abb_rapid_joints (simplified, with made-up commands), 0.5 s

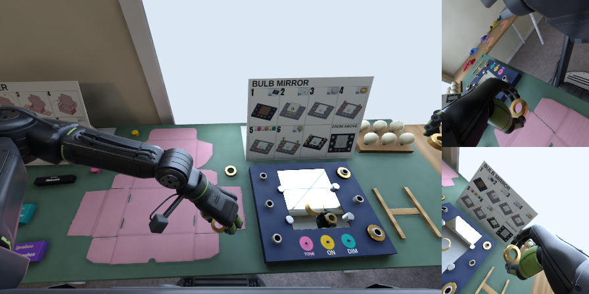R joints 78 106 -63 110 102 -67 -5, 358 -485 301, -1 1 -100, 98 19 -1, 37, tips 15 20 124, 23 73 125, 6 73 125, -10 44 56, -22 42 51. L joints 83 33 -109 127 83 -41 -21, 246 1 89, 1 1 -100, 37 93 1, 37, tips 15 -19 124, 24 -71 125, 6 -70 125, -10 -42 56, -22 -42 51. Torso joints 425. Base. Head 0 52. Camera 97 -2 608, 62 0 -78, 0 -100 0
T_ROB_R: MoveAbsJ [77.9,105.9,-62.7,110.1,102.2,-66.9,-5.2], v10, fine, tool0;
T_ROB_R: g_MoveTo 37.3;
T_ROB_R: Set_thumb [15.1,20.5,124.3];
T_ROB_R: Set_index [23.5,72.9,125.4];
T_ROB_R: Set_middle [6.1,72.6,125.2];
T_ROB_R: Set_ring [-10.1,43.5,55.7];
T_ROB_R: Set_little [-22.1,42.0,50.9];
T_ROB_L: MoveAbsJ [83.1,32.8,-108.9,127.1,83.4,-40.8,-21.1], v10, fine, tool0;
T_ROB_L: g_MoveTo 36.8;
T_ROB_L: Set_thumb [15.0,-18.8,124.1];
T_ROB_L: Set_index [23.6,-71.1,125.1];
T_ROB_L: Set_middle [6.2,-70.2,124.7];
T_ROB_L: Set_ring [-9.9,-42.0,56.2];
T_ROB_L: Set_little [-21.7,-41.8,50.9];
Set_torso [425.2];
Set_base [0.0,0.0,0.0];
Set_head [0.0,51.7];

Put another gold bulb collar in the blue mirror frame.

T_ROB_R: MoveAbsJ [77.8,106.0,-62.8,110.5,102.1,-66.7,-5.0], v10, fine, tool0;
T_ROB_R: g_MoveTo 22.4;
T_ROB_R: Set_thumb [16.0,31.2,122.3];
T_ROB_R: Set_index [23.4,67.1,124.5];
T_ROB_R: Set_middle [6.1,67.7,124.0];
T_ROB_R: Set_ring [-10.2,43.7,55.5];
T_ROB_R: Set_little [-21.4,41.4,50.6];
T_ROB_L: MoveAbsJ [80.5,2.5,-101.9,103.6,101.6,-50.6,-42.8], v300, fine, tool0;
T_ROB_L: g_MoveTo 21.8;
T_ROB_L: Set_thumb [16.1,-33.5,121.5];
T_ROB_L: Set_index [22.6,-63.8,123.7];
T_ROB_L: Set_middle [6.2,-64.8,123.3];
T_ROB_L: Set_ring [-10.4,-41.6,56.8];
T_ROB_L: Set_little [-21.1,-41.0,51.5];
Set_torso [426.8];
Set_base [0.1,0.0,0.0];
